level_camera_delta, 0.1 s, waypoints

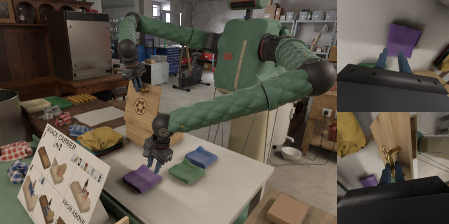R -144 286 1110, 20 96 22, 66 -30 69, 12. L -49 518 761, -20 96 19, -71 -28 64, 30. Camera 616, 1 35 94, 100 -2 0

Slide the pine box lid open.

R475503473502499498496 L500500500500500500500
